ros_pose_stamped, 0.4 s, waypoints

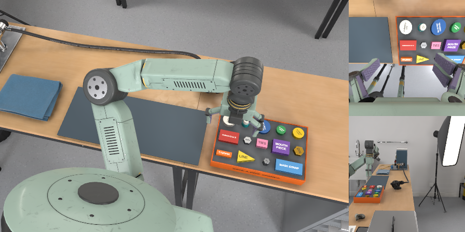R 520 -201 155, 0 0 -100, -2 -100 0, 120. Camera 88 -147 1000, 45 12 -89, 22 -98 -2
pose: {position: {x: 0.5203, y: -0.2006, z: 0.1551}, orientation: {x: -1.000, y: 0.008, z: -0.001, w: 0.002}}
gripper: {position: 0.1200}

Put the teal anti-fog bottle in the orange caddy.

finished: true
